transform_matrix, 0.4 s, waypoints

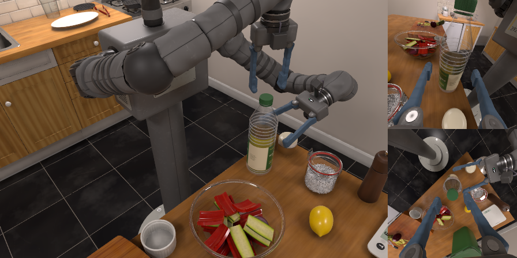R 424 80 317, 0 0 -100, 51 86 0, 61. L 436 125 138, -24 -90 -35, -97 26 0, 106. Camera 845 -486 728, -62 46 -63, 63 77 -6
right matrix: -0.859 0.512 0.000 0.424 0.512 0.859 0.002 0.080 0.001 0.001 -1.000 0.317; gripper: 0.061
left matrix: -0.087 -0.966 -0.245 0.436 -0.338 0.260 -0.905 0.125 0.937 0.004 -0.349 0.138; gripper: 0.106

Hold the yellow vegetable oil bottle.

right matrix: 0.022 1.000 0.002 0.423 1.000 -0.022 0.002 0.080 0.002 0.002 -1.000 0.317
left matrix: -0.081 -0.970 -0.230 0.423 -0.335 0.244 -0.910 0.079 0.939 0.003 -0.344 0.142; gripper: 0.100
